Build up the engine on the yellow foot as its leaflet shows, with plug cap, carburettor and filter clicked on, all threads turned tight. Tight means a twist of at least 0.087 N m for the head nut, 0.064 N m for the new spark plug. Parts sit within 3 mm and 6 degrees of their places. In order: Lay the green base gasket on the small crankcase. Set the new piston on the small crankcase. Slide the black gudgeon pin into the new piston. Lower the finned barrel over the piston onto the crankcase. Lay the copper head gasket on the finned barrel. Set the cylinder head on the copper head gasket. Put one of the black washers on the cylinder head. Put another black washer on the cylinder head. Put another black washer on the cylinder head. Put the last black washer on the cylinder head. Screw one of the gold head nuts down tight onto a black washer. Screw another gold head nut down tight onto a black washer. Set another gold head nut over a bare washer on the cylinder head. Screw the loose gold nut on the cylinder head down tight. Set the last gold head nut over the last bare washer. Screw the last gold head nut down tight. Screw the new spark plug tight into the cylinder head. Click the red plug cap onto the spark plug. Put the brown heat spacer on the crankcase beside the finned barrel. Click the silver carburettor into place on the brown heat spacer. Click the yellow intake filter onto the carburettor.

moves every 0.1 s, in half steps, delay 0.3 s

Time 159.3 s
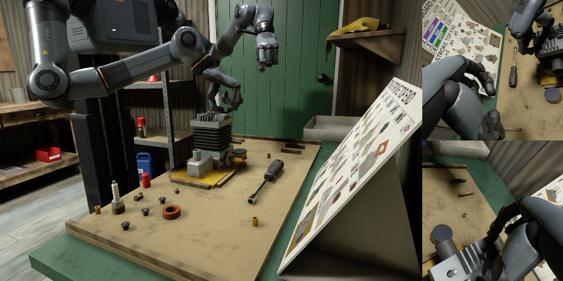C515 R507530434500600501600500499003t517532608i525557610m506545564r486543557e399505415 L542503471500600499500501600010t518472607i526435609m506456575r487460567e501483569

Rt500497500i500503500
Rt500495500i501507500m500499504r500498504
Rt500498500m500500506r500497506
Ri500503499m500500506r500498507
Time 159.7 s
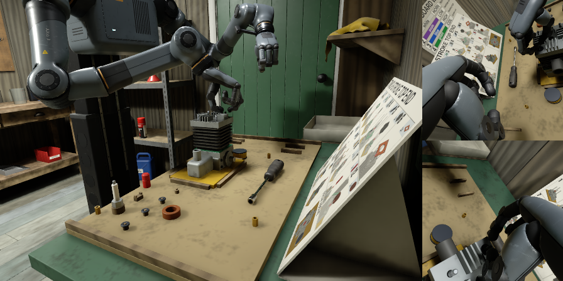C515 R507530434500600501600500499006t517530608i525559610m506545564r486543557e399505415 L542503471500600499500501600010t518472607i526435609m506456575r487460567e501483569

R500498500t500501500m500500506r500499505
R499492497m500499505r500500504
R494484489t500499500i500501500
R483480466t500499500
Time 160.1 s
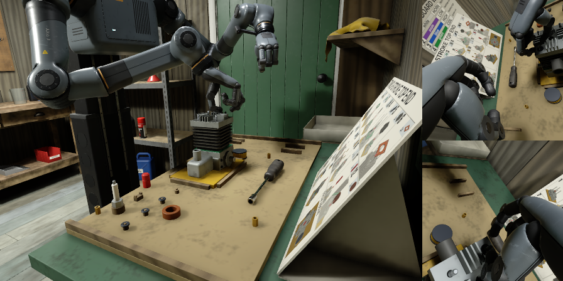C515 R507530434500600501600500499010t517528608i526564609m506544570r487540564e399505415 L542503471500600499500501600010t518472607i526435609m506456575r487460567e501483569

R469482442
R451500420
R434522408
R426544407
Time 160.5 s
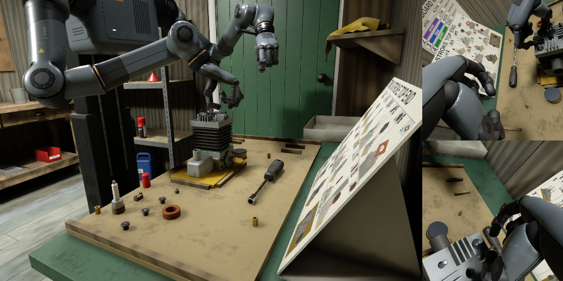C515 R504527428500600501600500499010t517527608i526565609m506543574r487540566e395504412 L542503472500600499500501600010t518472607i526435609m506456575r487460567e501483569

R425560413
R429572419
R432576423497500501500
R434580424e441480504
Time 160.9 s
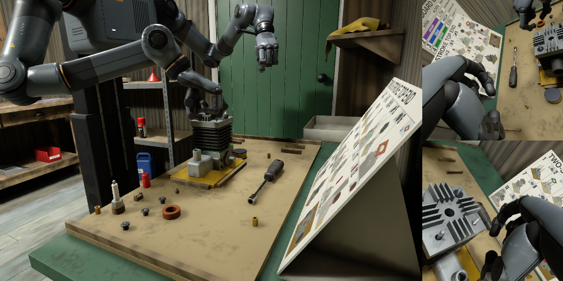C515 R489535408500600501600500499010t517527608i526565609m506543574r487540567e377500407 L542503471500600499500501600010t518472607i526435609m506456575r487460567e501483569

R437584427
R440584429
R449576435
R463556450
